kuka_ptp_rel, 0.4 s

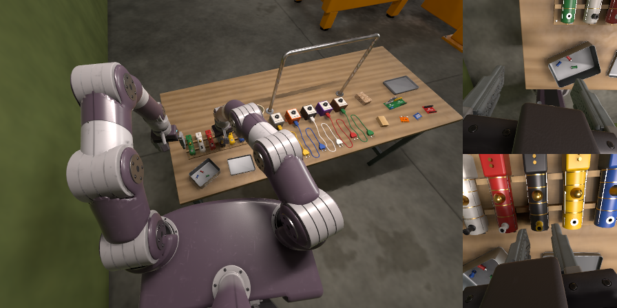R joints -18 77 20 43 0 34 0, 571 -26 99, 10 3 -99, 30 -95 0, 32. L joints 2 39 21 95 0 24 -2, 461 202 238, 0 0 -100, 0 -100 0, 94. Torso joints 900. Camera 10 -7 957, 47 -6 -88, -12 -99 0

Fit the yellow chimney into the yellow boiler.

R: PTP_REL {A1 0.08, A2 0.90, A3 -0.28, A4 -0.63, A5 0.04, A6 0.03, A7 -0.12}
L: PTP_REL {A1 0.00, A2 0.10, A3 -0.05, A4 -0.12, A5 0.00, A6 0.10, A7 0.00}
